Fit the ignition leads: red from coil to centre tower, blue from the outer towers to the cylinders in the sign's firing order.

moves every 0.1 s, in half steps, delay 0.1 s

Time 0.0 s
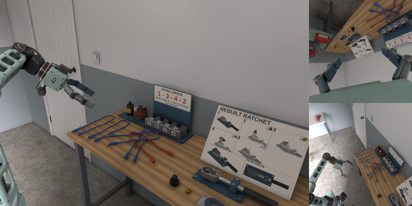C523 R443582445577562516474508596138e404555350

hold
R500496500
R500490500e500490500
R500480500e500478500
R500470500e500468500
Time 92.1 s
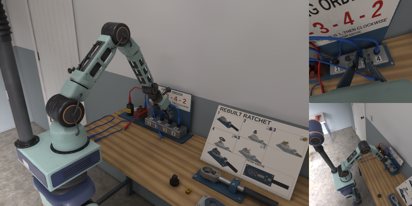C523 R524651559542576549576500436014e460527486

R502512501
R500512500
R500512500
R500512500
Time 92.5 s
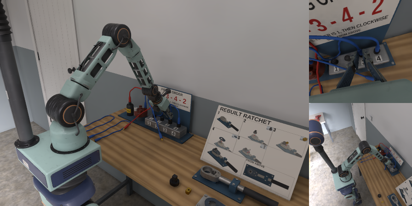C523 R524653559542576550576500436014e461528487

hold
R500510500
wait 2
R500514500
R500520500
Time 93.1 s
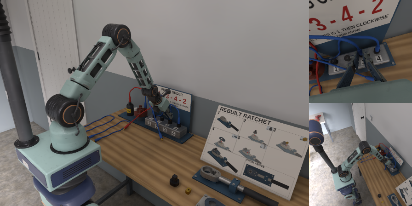C523 R524653559542576550576500436014e461528488

R500526500
R498530499
R498536499
R496542498
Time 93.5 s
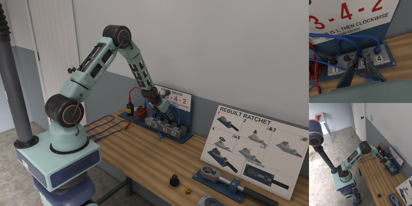C523 R524654559543574551576500436014e461529489

R496544498
hold
hold
hold
R497544496492500507500
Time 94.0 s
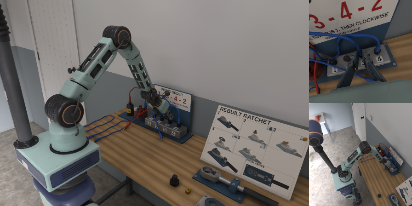C523 R524655559544573552576500435014e461530490

R499548497
R499548497
R499548497
hold
hold
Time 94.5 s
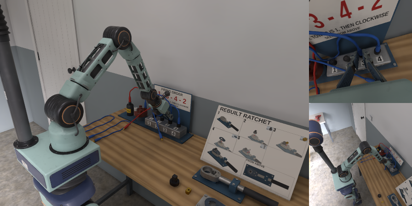C523 R524655559545573552576500436014e462531490

R499542497
R499534497
R501524498
R500514500
R500506500
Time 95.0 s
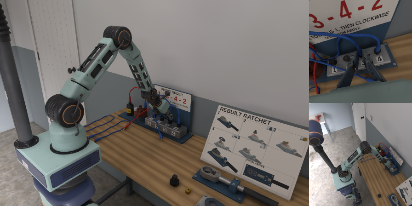C523 R524655559544574551577500436014e462530489

R500502500
R500500500
hold
hold
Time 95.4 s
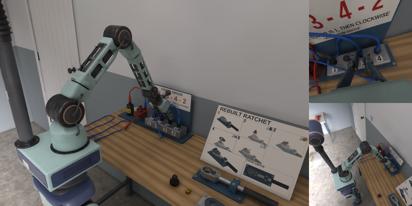C523 R524655559542576550576500435014e461530489

R500500500499500502510
R500500500499500502505
R502500501500500500500
hold
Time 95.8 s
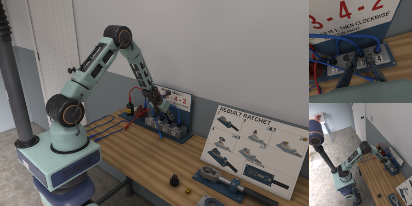C523 R524655559542576549576500435020e462529489

R500502500500500500503
hold
R500498500
R501494503
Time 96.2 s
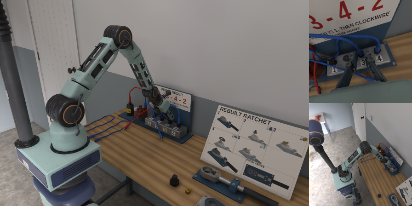C523 R525655559542576549576500435022e462530489

R502492505499500502500
R504492506
R503494504
hold
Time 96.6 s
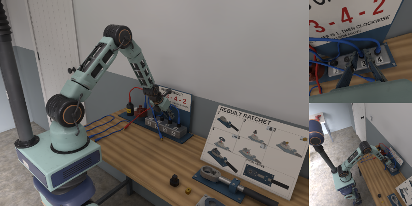C523 R525653560541577549576500435022e462529488

R500500500
R500500500500500500478
hold
hold
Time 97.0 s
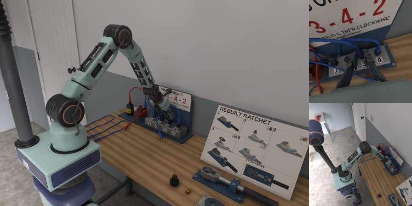C523 R525653560541577549576500435016e462529488

hold
hold
hold
hold
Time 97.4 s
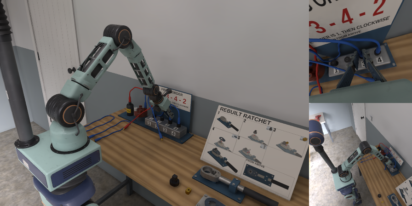C523 R525653560541577549576500435014e462529488

hold
R500504500
R500510500
R500518500
R500526500
R498534499
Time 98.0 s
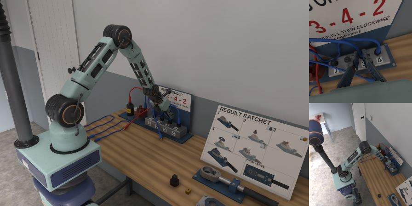C523 R525653560542576550576500435014e462529488

R498542499
R498548499
R497554496
R497556496
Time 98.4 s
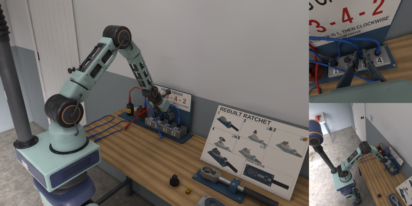C523 R525654560544574551576500435014e462530489

hold
hold
R496540498492500507500
hold
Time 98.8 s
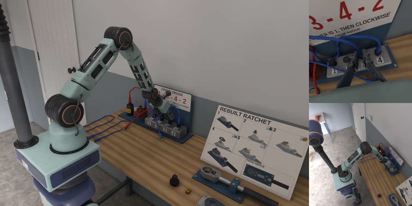C523 R525656560543574552577500436014e463531490

hold
R496534498
R498528499
R498516499
R498506499
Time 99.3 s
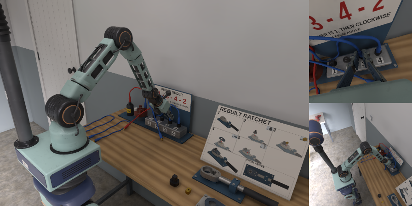C523 R525656560543575551577500436014e463531490

R498498499
R498494499
R498492499
hold
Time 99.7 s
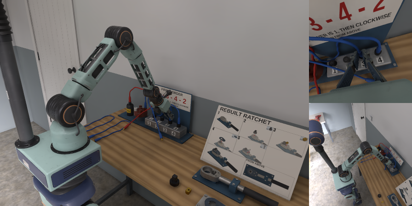C523 R525656560541577549577500436014e462530489

hold
R498496499500500500510
R498498499
R498500499
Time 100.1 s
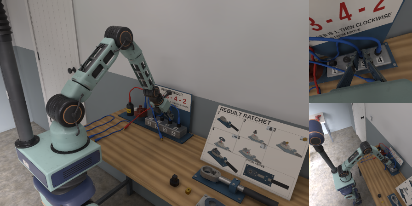C523 R525655560541576549577500436017e462530489

hold
hold
R500500500
R497494496
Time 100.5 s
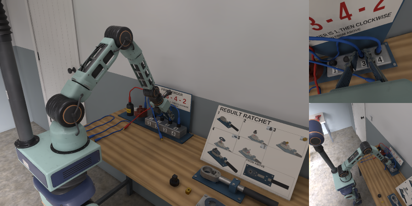C523 R525655560541577549577500436024e462530489

R494486493
R490476489
R487468485
R486460482
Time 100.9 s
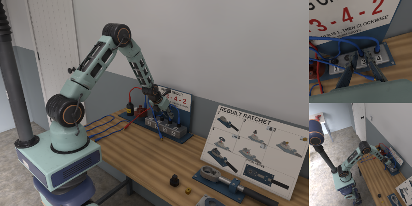C523 R524651558541577549577500436024e461528487

R486456482500500500503
R488446483
R489434486500500500503
R491426487
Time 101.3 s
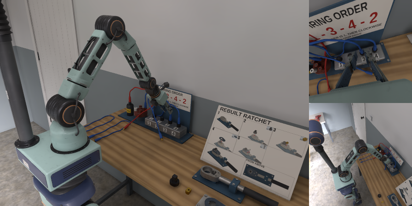C523 R521640554541576549577500436029e456520480

R492426489
R493446492
R495466496
R498484499
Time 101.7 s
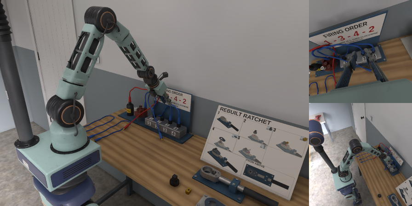C523 R518626552541576549577500436029e449512471

hold
hold
R502500501
hold
hold
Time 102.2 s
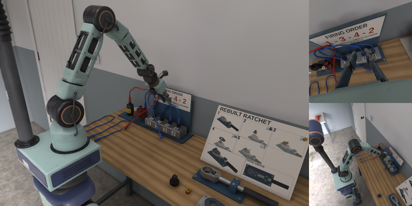C523 R519625552541577549576500436029e449511469

R500502500496498500500
R498502499488494501500
R496504498477490502500
R495506496471486502500
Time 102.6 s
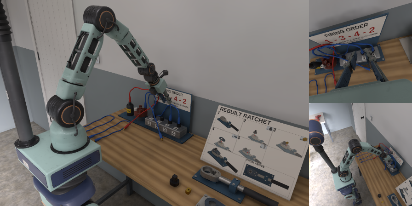C523 R518626552539580545578497438029e449511470

R490510493463482503500
R486512487458478505504
R482516483456478504500
R477522478456478504507
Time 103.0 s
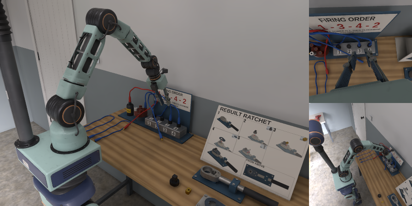C523 R516628550532591526587483453033e450514474

R473524474454478503500
R472528471454480503505
R471534469454480503500
R472538469455480501505e509534546
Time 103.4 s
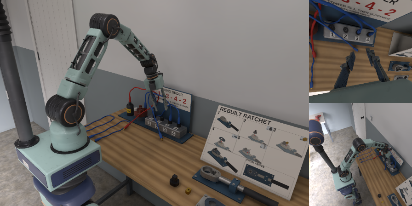C523 R510633544527596498593473476043e450518482

R477542474456480499500e508544553
R483546481456482499500e503554563
R491550487459486498500
R499554493464488496500
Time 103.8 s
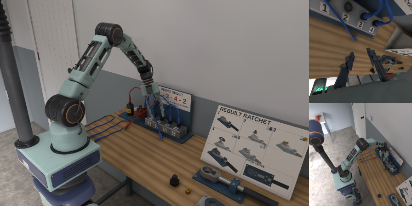C523 R505643539529591470595469500048e452528494

R506554501475492497500
R509552504484494497500
R508538502
R504524502
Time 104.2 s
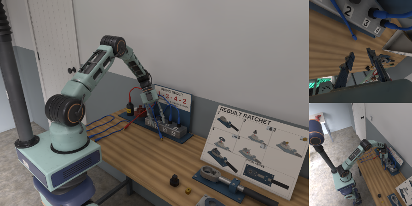C523 R506654539533583456594468511048e453542506

R502512501
R502504501
R500500500500500500500
R500498500
R500500500
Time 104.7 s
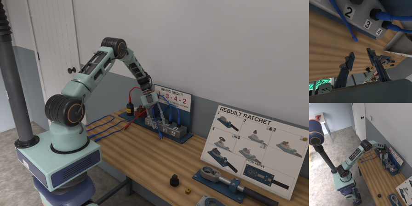C523 R507657539533583456594468511048e453544508

R502508501
R504520502501498498491
R505536504504496497500
R505548504504496497488
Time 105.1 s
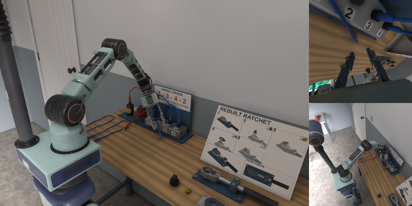C523 R507660539534583457594467512043e454545508

R506552505502496496500
R507546508502496496500
R506538507
R506530507
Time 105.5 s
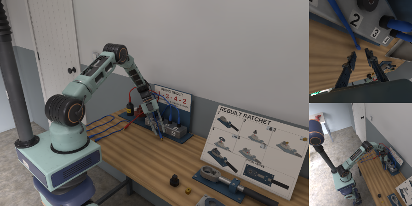C523 R509670541538583459593465514035e454551512

R503522508
R502516505
R501508503
R502504501
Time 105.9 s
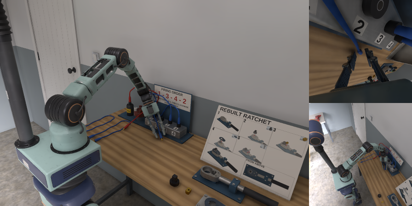C523 R509675542538583459593465514035e455556513

hold
hold
R500498500502500501465
hold
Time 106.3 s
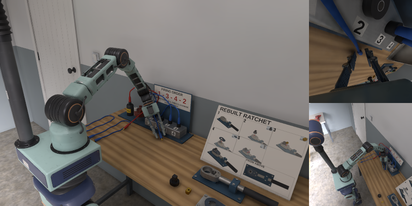C523 R510675542538583460593465514035e455556514

hold
hold
hold
hold
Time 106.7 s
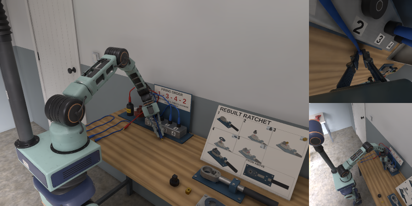C523 R510675542537584460593465513014e455556513

hold
hold
R500494500
R500486500
R500468500
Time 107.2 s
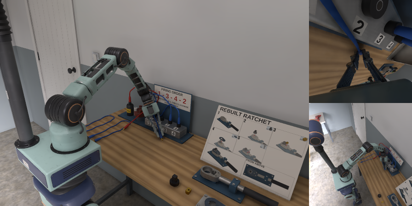C523 R510674542537584460593465513014e455556513

R497452501502500501500
R488436503508502502500
R473430505514506502500
R449430514525510503500
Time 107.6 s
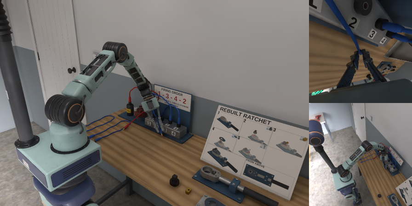C523 R508665542537585462593465512014e453547509

R430438522531514504500
R418442539537516506500
R415448555539516507500
R420454566539514507500
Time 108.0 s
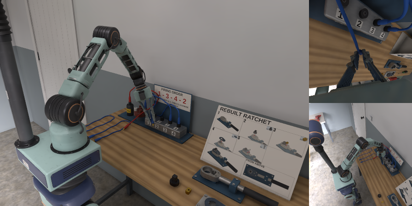C523 R494650548532593481594467495014e446529499

R422458581539514505500
R431460589539514505500
R442464594539514505500
R458468604542514504500
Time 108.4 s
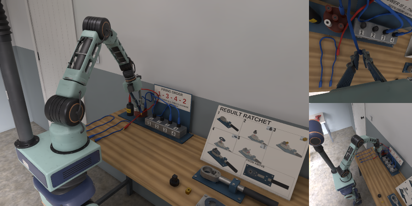C523 R477641564527596505594475476014e439521493

R471472608542512504500
R489478608542512504500
R506488605541512502500
R517504592535508501500
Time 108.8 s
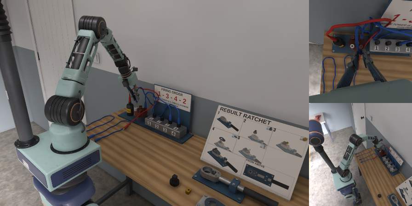C523 R471634587526591532591488460014e435522495

R522520570526506501500
R519530544515504501500
R513536524507500499500
R510530511503500499500
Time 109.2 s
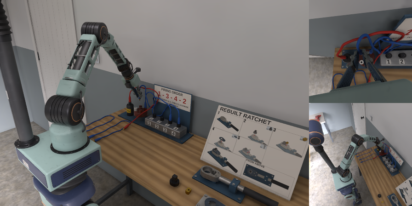C523 R474638604528583548589497454014e435528502

R506520505
hold
R500502500
hold
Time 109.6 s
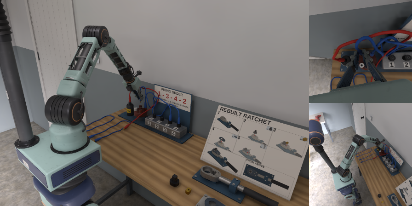C523 R475642605528583549589497454014e435531505

R502502501
hold
R500506500
R498512499502500501500
R496520498
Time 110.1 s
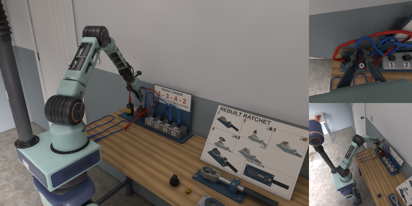C523 R476643605528583549589497454014e435532505

R499524497
R500520500
R500518500
R500516500
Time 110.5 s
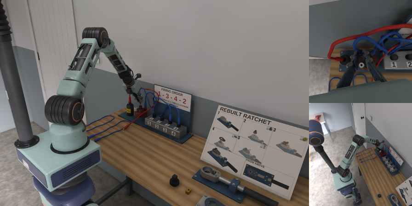C523 R475647605528582549589498454014e434533507

R500514500
R500510500
R500510500
hold
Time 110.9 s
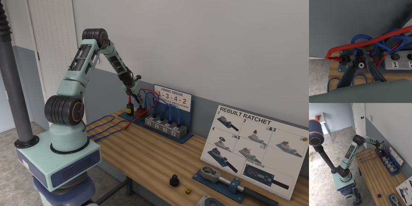C523 R475649605528582550589498454014e433535508

hold
R500514500
R500518500
R500524500
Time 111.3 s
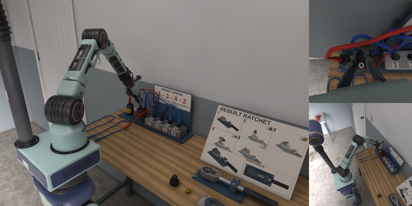C523 R475649605528582550589498454014e433535508

R501526498
R501532498
R501540498
R499544497
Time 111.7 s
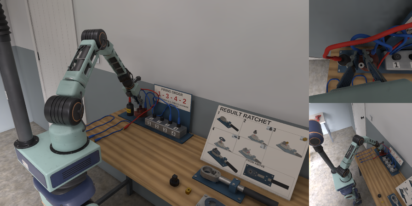C523 R475651605529581551589498454014e432536509

R499546497
R499542497
hold
hold
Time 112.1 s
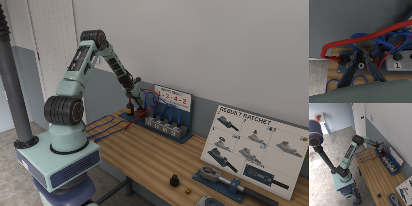C523 R475652605529580552589498454014e431537510

R499536497
R499530497
R499518497
R499506497
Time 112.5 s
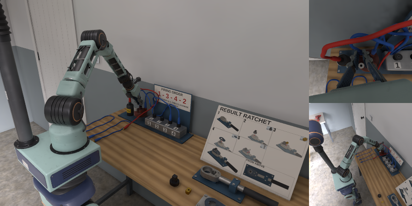C523 R475652605529581552589498453014e431536510

R501498498
R501492498
hold
hold
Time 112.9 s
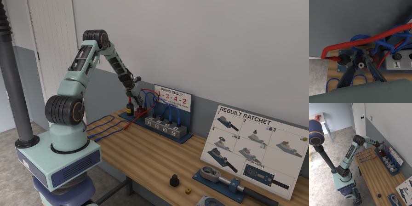C523 R475652605528582549589498454014e433536509

R500494500502500501510
R500498500
hold
R498504499
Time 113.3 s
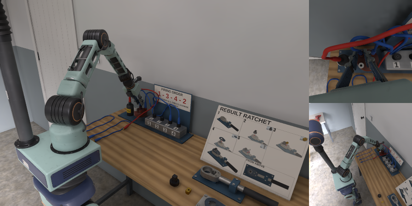C523 R475651605528582550588498453024e434536509

hold
R498500499
R497494496
R496486494
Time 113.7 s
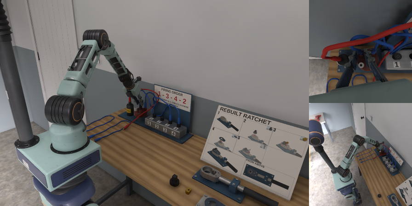C523 R475651605528582550589498454024e434536509

R494476489
R492466485
R491458482
R491452482498500499503
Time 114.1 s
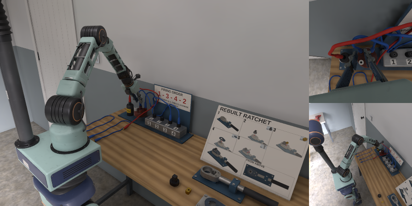C523 R473645602528582550589499454024e432531506

R491444482
R491430487500500500505e507460457
R495426487
R496426489
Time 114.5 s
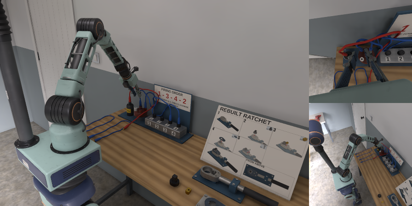C523 R471632599528582550589498453029e432523498

R494446493
R497464496
R500484500
R499496502
